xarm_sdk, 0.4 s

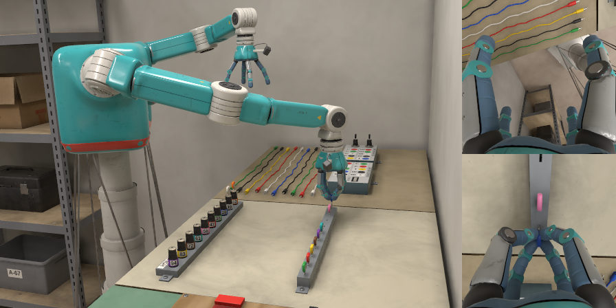R 608 -337 62, 0 -1 -100, -34 94 -1, 7, tips 0 -10 122, 10 0 122, 0 10 122, -10 0 122. L 459 108 341, 0 0 -100, 0 -100 0, 126, tips 0 73 123, 73 0 123, 0 -73 123, -73 0 123. Base. Camera 185 -1582 498, 12 97 -23, 99 -13 -5
right.set_servo_cartesian([608.2, -337.1, 62.4, -179.5, -0.1, -160.4])
right.set_gripper_position(46)
right.move_thumb(0.0, -10.2, 121.9)
right.move_index(9.6, 0.0, 122.2)
right.move_middle(0.0, 9.9, 121.9)
right.move_ring(-10.1, 0.0, 121.7)
left.set_servo_cartesian([459.1, 107.9, 341.3, -180.0, 0.1, 0.0])
left.set_gripper_position(850)
left.move_thumb(0.0, 72.7, 123.1)
left.move_index(72.8, 0.0, 123.1)
left.move_middle(0.0, -72.8, 123.1)
left.move_ring(-72.8, 0.0, 123.1)
base.move(0.0, 0.0, 0.0)

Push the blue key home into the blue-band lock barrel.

right.set_servo_cartesian([562.2, -328.1, 118.0, -179.5, -0.2, -160.4])
right.set_gripper_position(0)
right.move_thumb(0.0, -3.8, 118.3)
right.move_index(-1.6, 0.0, 116.0)
right.move_middle(0.0, 0.5, 116.3)
right.move_ring(0.3, 0.0, 116.1)
left.set_servo_cartesian([458.7, 108.0, 341.5, -180.0, 0.0, 0.0])
